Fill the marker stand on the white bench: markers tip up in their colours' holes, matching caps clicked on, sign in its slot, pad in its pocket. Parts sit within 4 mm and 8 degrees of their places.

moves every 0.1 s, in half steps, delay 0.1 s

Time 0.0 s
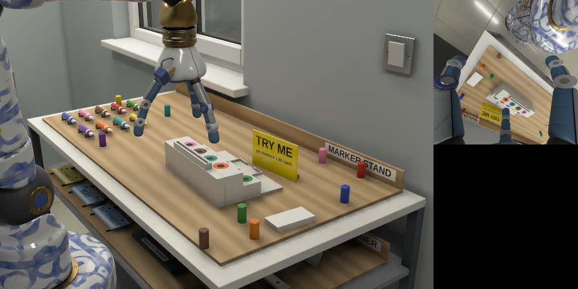C521 R482583491501600500432501573142t500418647i571541647m429541647e409521454

hold
R497502508t500506500i495497500m505497500
R492504521501504503500t500512500i490494500m510494500
R482512538502508507500t500511500i490494500m510494500
R472522552502514511500t500509499i491495499m509495499
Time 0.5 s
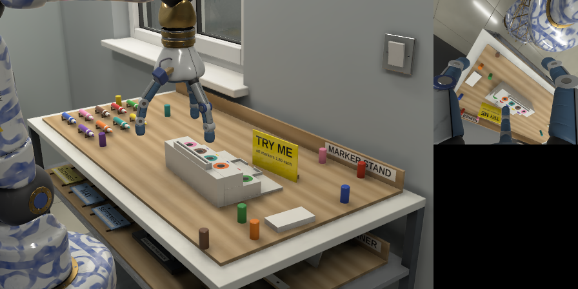C521 R481584493499600500433500575130t500427647i563536647m437536647e409521454

R461540560505518515500t500506500i491495500m509495500
R450558560506522517500t500505500i490495500m510495500
R441568561508524520500t500506500i490494500m510494500
R440568565508524520500t500507500i490494500m510494500
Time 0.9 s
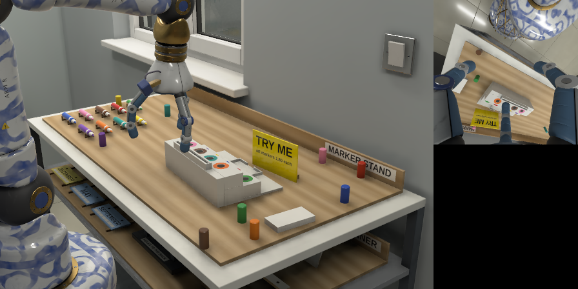C521 R472594506489599504445491583107t500435647i552530647m448530647e411521458

R440566570508524520500t500508500i490494500m510494500
R442564570508524520500t500508500i490494500m510494500
R449556564506520517500t500508500i490494500m510494500
R459546553506516513500t500508500i490494500m510494500
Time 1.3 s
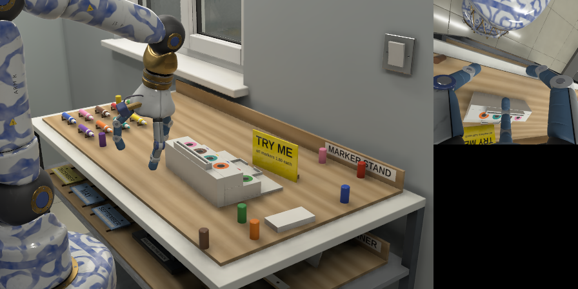C521 R458608521476596511462480590083t500445647i540523647m460523647e414520463

R472530535504510508500t500508500i489494500m511494500
R488512515t500510500i489494500m511494500
Rt500512500i490495500m510495500
Rt500512500i495497500m505497500
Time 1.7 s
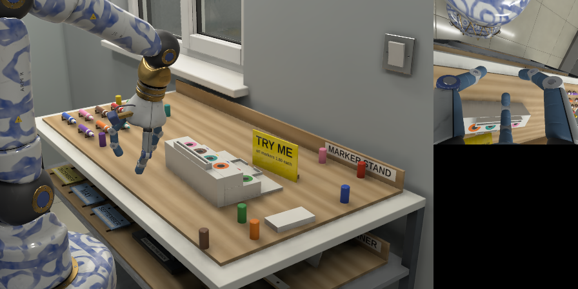C521 R453613527472595514468477592056t500456647i528516647m472516647e416520467

Rt500512500i497498500m503498500
Rt500504499i497498499m503498499
R500496500t500511496i484491493m516491493
R500486500t500504500i500499500m500499500e500486500
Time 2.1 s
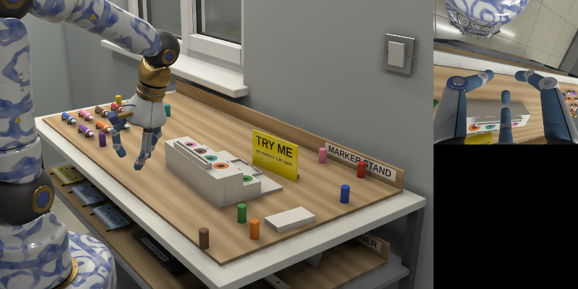C521 R453613527472595514468477592040t500468646i523513646m477513646e416520467

R500470500i503502501m497502501e500468500
R500454500t500498501i505503502m495503502e501458498
R500446500t500501501i504502501m496502501e498456495
R500448500e497458497
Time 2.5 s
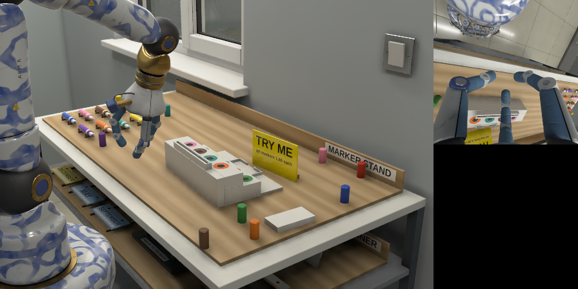C521 R453605527472595514468477592036t500472646i521512646m479512646e416515467

R500458500e500458500
R500460500e502458501
R501460498e501458503
R501462498e501458503
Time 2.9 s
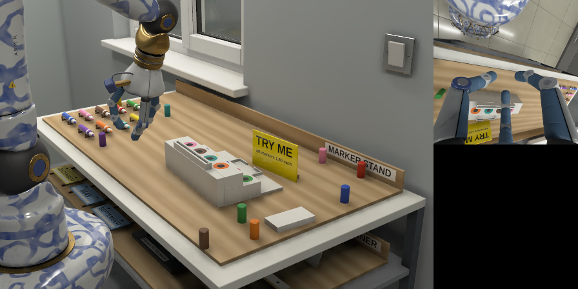C521 R453596527472595514468477592037t500473647i523513646m477513646e416506466

R500472500e502458505
hold
hold
hold
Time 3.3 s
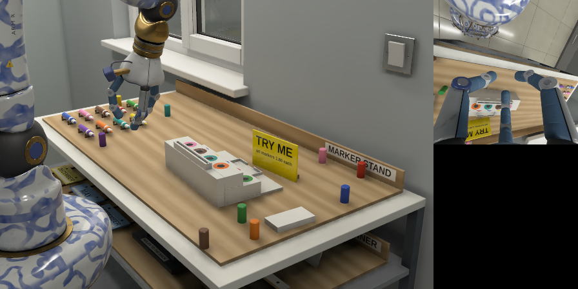C521 R453591527472595514468477592038t500473647i523513646m477513646e416498467

hold
hold
hold
B502505499
B507514496
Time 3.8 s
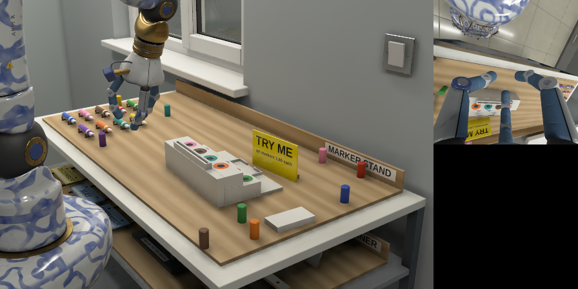C521 R453591527472595514468477592038t500473647i523513646m477513646e416499468

B512524493
B516533490
B520541488
B524548486
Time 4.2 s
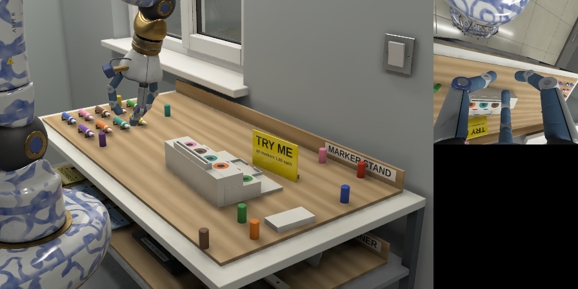C521 R452591535472595515470477593038t500473647i523513646m477513646e413499477

B526554485
B528559484
B530561483
B531561482
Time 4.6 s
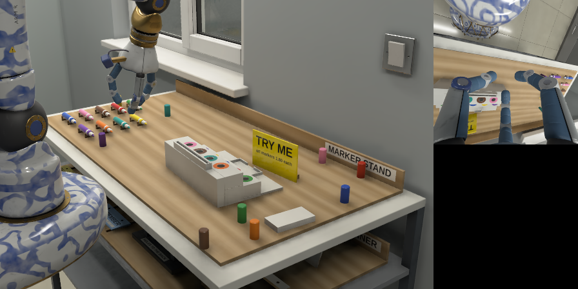C521 R448591557473595516474477594038t500473647i523513646m477513646e407499500

B530560482
B528558483
B526553485
B524547487
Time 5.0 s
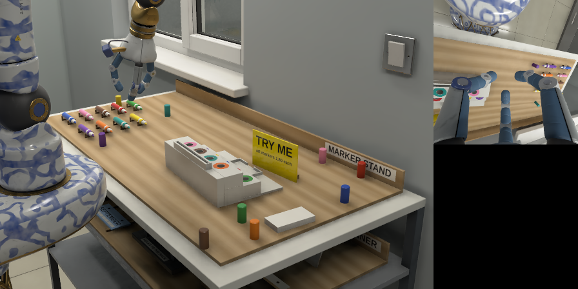C521 R445591582474595517479477595038t500473647i523513646m477513646e401499527

B520541488
B516533490
B511524493
B506513497
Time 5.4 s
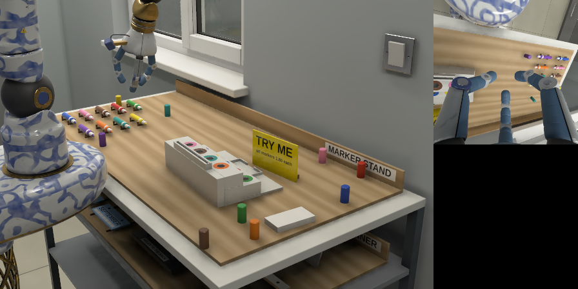C521 R444591600475595518483477596038t500473647i523513646m477513646e398499546

hold
hold
hold
hold
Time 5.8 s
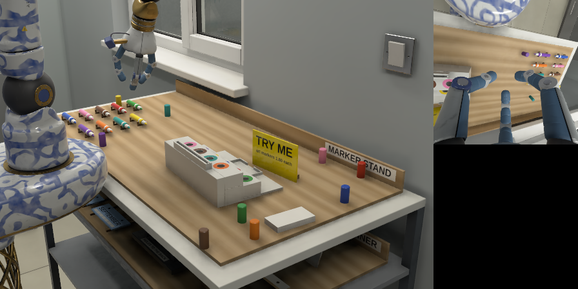C521 R444591603475595518483477596038t500473647i523513646m477513646e397499550

R490512522501504503500
R478526543504510508500
R465540566506518513500
R458548578509522516500
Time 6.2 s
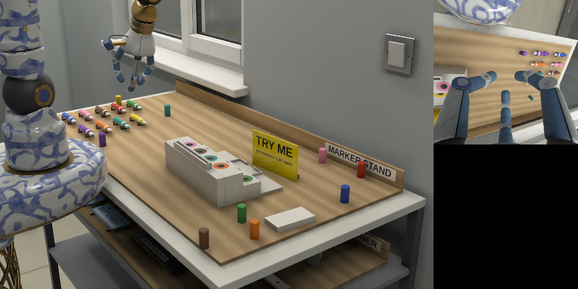C521 R442594607473594520487476596038t500473647i523513646m477513646e399499552

R456550584511524517500
R456552584511524517500
R456552584511524517500
R456552584510524519500
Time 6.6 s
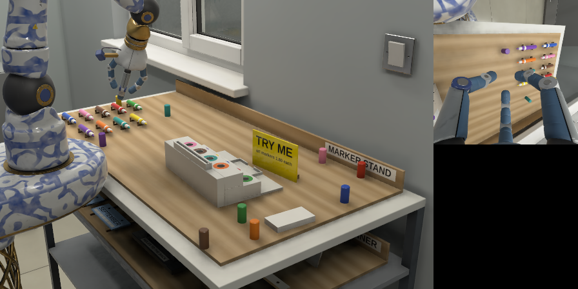C521 R432605625466589531506470595038t500473647i523513646m477513646e404500562

R456552586510524519500
R456552586511524517500
R456552584511524517500
R457554582511524517500
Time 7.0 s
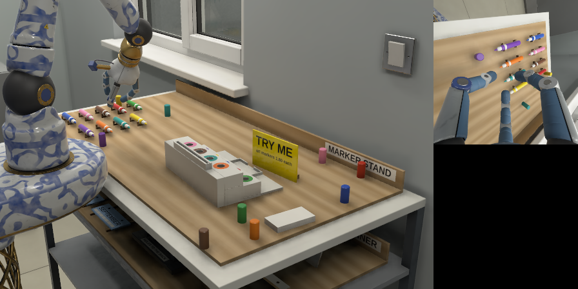C521 R422616643461582542526466590038t500473647i523513646m477513646e410504575

R460560581511524517500
R462564574512524515500
R472558552509518512500e523542560
R485546529505512508500
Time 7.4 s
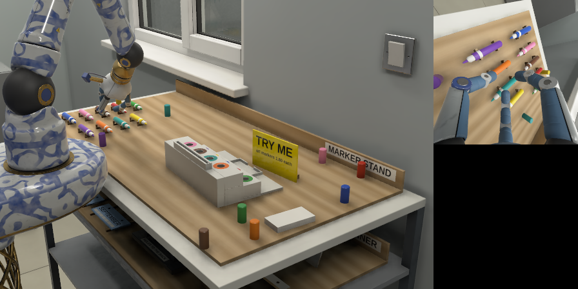C521 R413628660459574554545465582038t500473647i523513646m477513646e417512589

R493528512
R498514506
R499506502
hold
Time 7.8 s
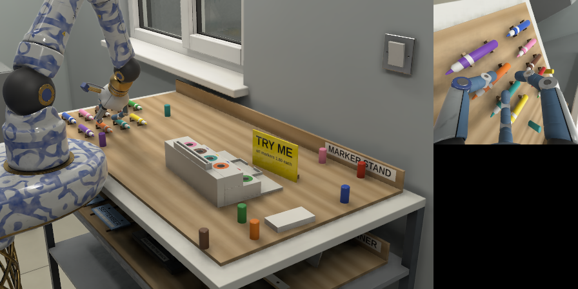C521 R410636664459571558551465579038t500473647i523513646m477513646e419518596

hold
hold
hold
R497514497500502500500t500506500i496498500m504498500
R493528495500504500500
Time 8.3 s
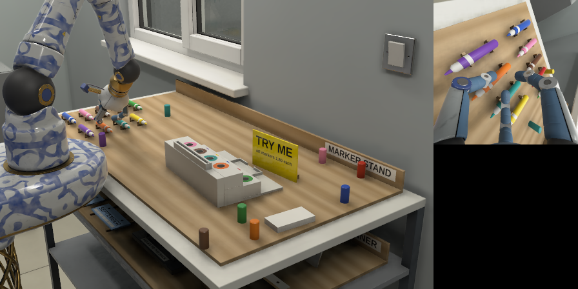C521 R410636664460571558551465579037t500473647i523513646m477513646e419518596

R494536498t500506500i496498500m504498500
R496536499t500506500i496498500m504498500
R499526497t500506500i496498500m504498500
R501514498t500501500i496498500m504498500
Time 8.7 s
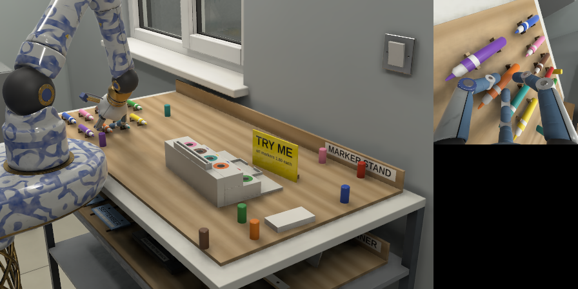C521 R409644664460571558552465578025t500481647i519511646m481511646e421522600

R503508499t500499499i496498500m504498500
Ri499500500m504498500
Ri499500500m502499500
Rt500506498i494496497m504497497
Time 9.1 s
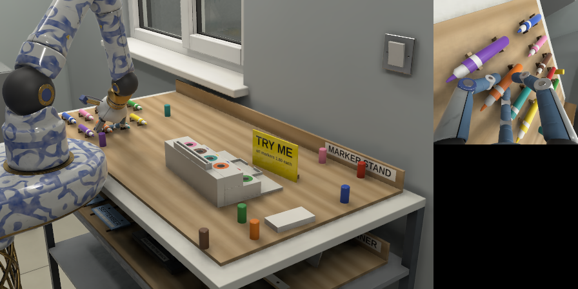C521 R409645664460571559552465578022t500481647i518510647m485509647e422523601

Rt500510497i488493495m509494495
Rt500513495i484491491m513492492
Rt500511495m512493493
R504500500i485491492
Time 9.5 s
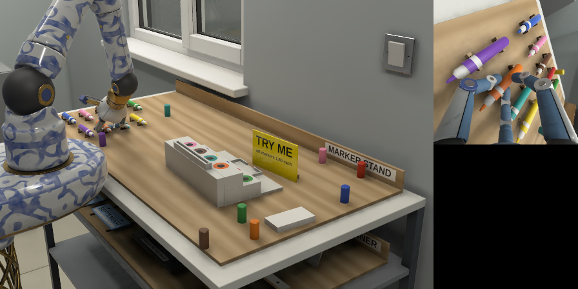C521 R409645664460570559552465578019t500483646i517510646m486508646e422523601

R504490500
R508476496496502499500i487493494
R518462481491502497500i489494495
R528452464488502493500i492496496m512492493
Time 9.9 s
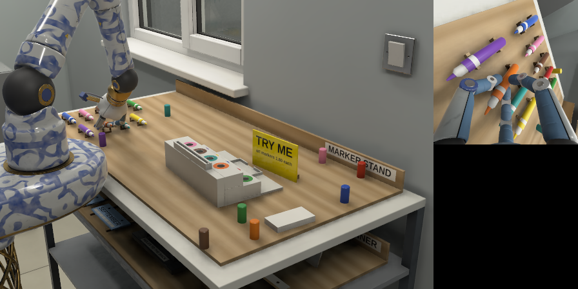C521 R410641663461571558553466578014t500484646i512506644m487509646e421522600

R542452445482504491500t500508496i495498498m510491494
R553454430476506491500t500509496i494498498m511490493
R561458422474506490500
R561462420474506488500
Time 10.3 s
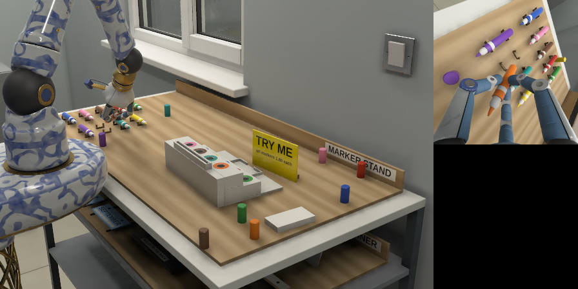C521 R420632651468581549553473580013t500485646i511506644m487509645e416512588

R561466420474506488500m511489493
R561470420474506490500
R564472419474506490500
R564472419474506490500
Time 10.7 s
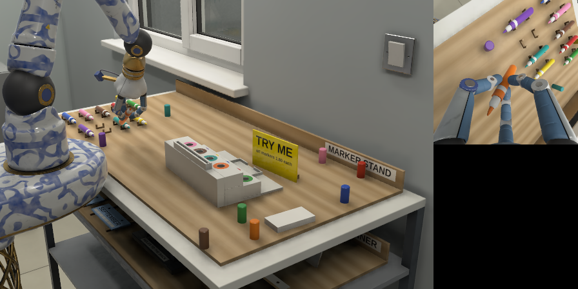C521 R435624631477592533555484582013t500484646i511506644m487508645e410504575

R564472419474506488500
R564474419473506488500
R564474419472506490500t500510495i495498498m510488493
R564474419474506490500
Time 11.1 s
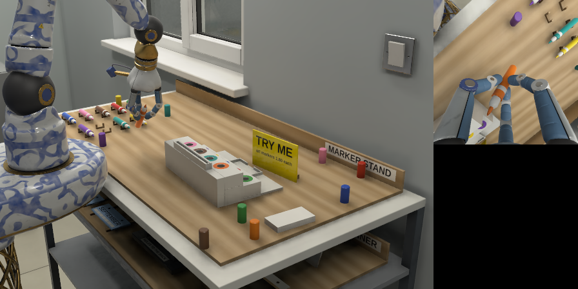C521 R449619614486598517558494581013t500484646i511506644m486508645e408502569

R565474417474506488500e494496493
R565476417473506488500e496498499
R564476419473506488500
R564476419474506490500i496499498
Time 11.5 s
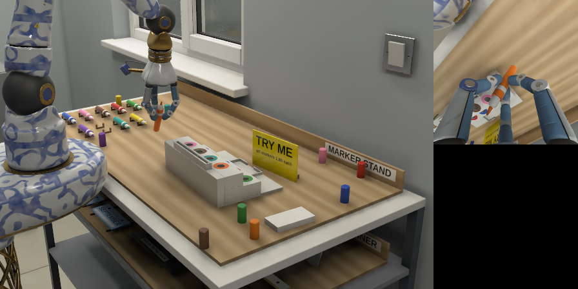C521 R461614599493600502561503579013t500484646i511506644m486508646e408502568

R564476419474506490500
R565476417473508488500
R565478417473508488500t499511495i497499499
R566480418474506488500
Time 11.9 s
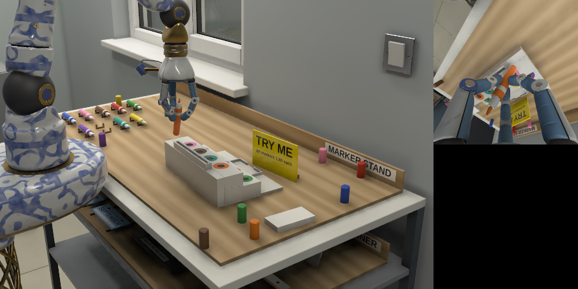C521 R475609581501599484566511574013t500484646i511507644m486508646e410502568

R566480418474506488500
R567482416473506488500
R565488415473506488500e530518534
R564492419474506488500t499510495i498499499m511488492
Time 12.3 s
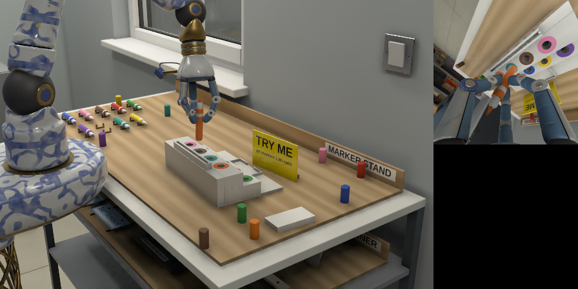C521 R490605563507594467570519569013t500485646i511507644m486508646e415504572

R551502438480504491500
R533510457487502495500
R516512478492502497500
R507510492t499509496i500500501m509490494
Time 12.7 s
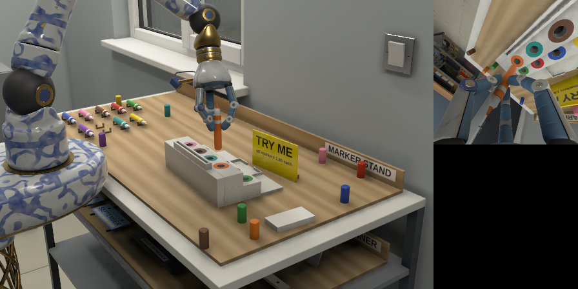C521 R499606551510589456573523564013t500485646i511507644m486508646e421509578

Rt499507497i501500501m508491495
R500502500t499508496
Rt499508496m509491494
Rt499508496
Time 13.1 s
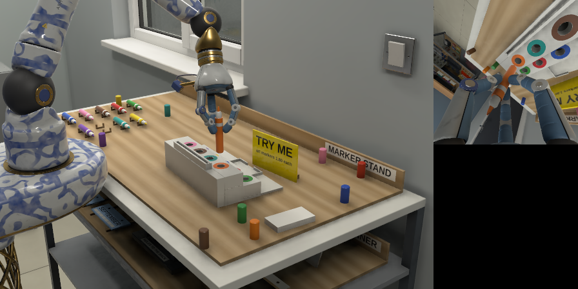C521 R500607551511588455574523564014t500484646i512507645m486508646e423510579

hold
hold
R501512498502500501500
R503524497506500502500
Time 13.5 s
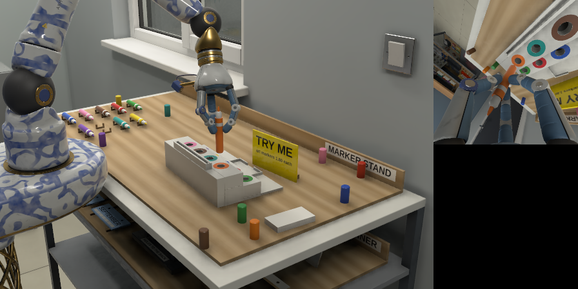C521 R500608551511589455574523564014t500484646i512507645m486508646e423510579

R505532498506500502500
R505532498506500502500
R501526498
R501522498
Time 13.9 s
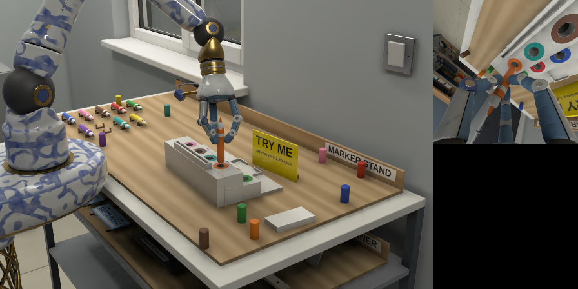C521 R501615551509590458573522565014t500484646i512507645m486508646e427512580

R500524500
R500528500
R500528500
R498526499
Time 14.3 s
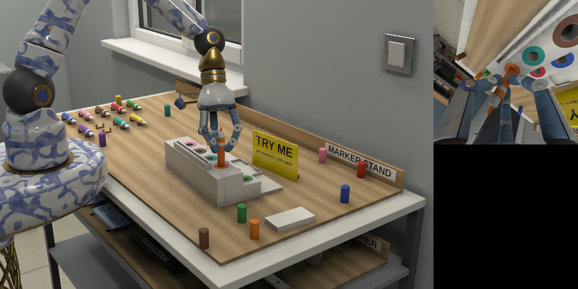C521 R500620550509590458573522565014t500484646i512507645m486508646e429513581

R500516500
R500506500
hold
hold
R500504500t500504498m504495497
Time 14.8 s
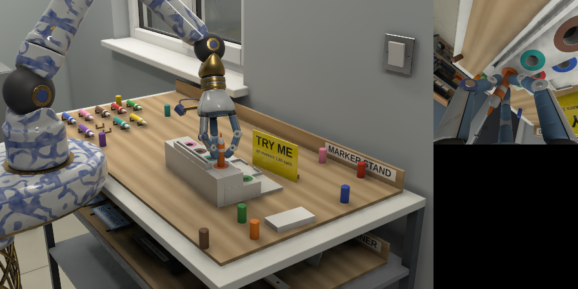C521 R500623551509590458573522565014t500484646i512507645m486508646e431515582

R500506500t500501500m501500500
R500506500t500499500i501501500m499500500
Rt500498500i502501500m499500500
R500496500t500498500i503502500m498500500
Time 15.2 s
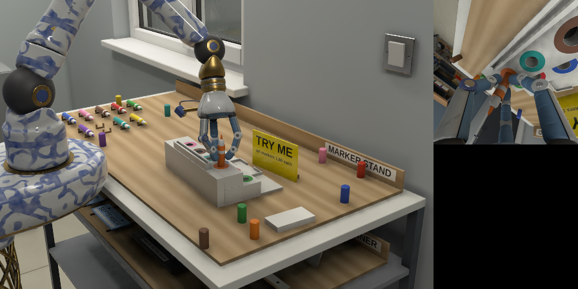C521 R501624551509590458573522565017t500483646i513507645m485509646e431515582

R499490502t500497499i503502500m498501499
R497478508t500492500i508505501m493504500
R494468517502500501500i508504501
R481466540508498503500m494503501
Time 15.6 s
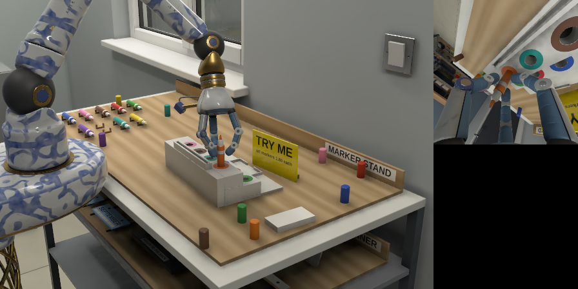C521 R500621552509591459573522565028t500477646i518511646m481511646e430514582

R469472561513496505500i504502501
R454484579518494509500t500499500
R446496589522494510500i501501500
R443502592526494512500
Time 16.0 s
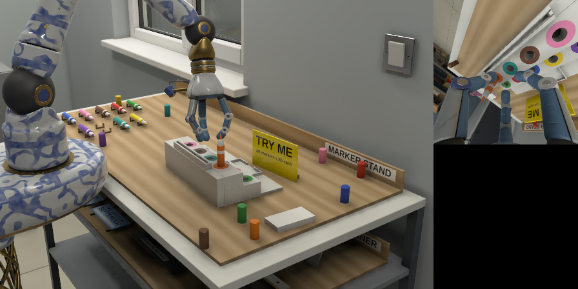C521 R492616566507595468570518569037t500474646i523513647m477513646e423509578

R443504592527494512500
R443506592527494512500
R443508592527494512500
R441510591527492512500e485496499
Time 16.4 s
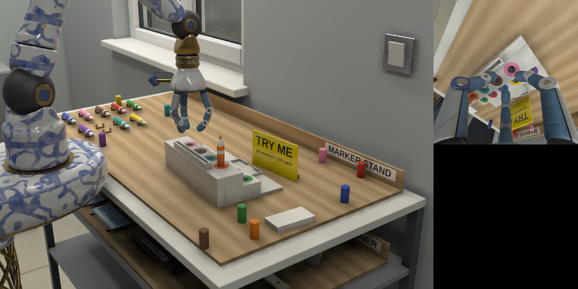C521 R479617586500599487566510575037t500473646i523513646m477513646e418506575

R443512592527492512500
R443512592527494512500
R443512590527494512500
R443512590528494510500
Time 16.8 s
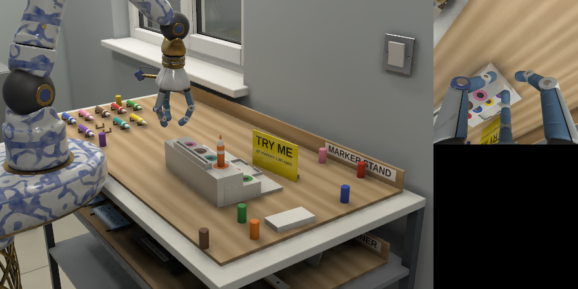C521 R466620606491599505561501579037t500473646i523514646m477513646e415505575

R443514592526494510500
R441514591527492512500
R443514592527492512500
R443516592527494512500
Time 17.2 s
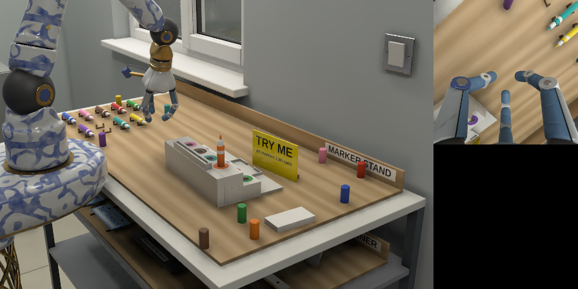C521 R453623625482596523557491582037t500473646i523514646m477513646e415506576

R443516592528494510500
R445516591528494510500
R445518591528494510500
R445522591527494512500e526526535
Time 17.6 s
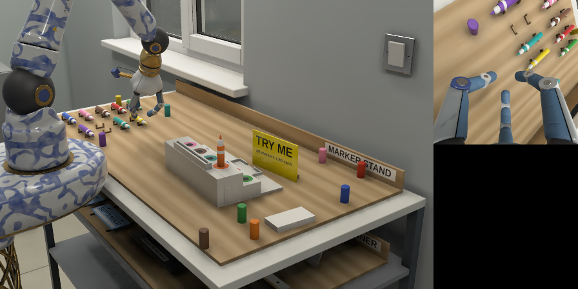C521 R440626645473588539554480582037t500473646i523514646m477513646e418509581

R443522590527494512500
R443526590528494510500
R449530586526494510500
R461532566521496508500
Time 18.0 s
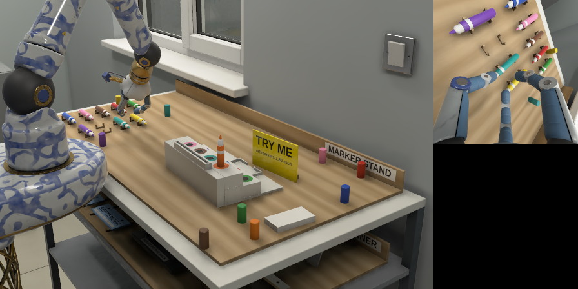C521 R427631665464577553552470580037t500473646i523514646m477513646e424515589

R476530542515498506500
R489524519
R498516506504500501500
hold
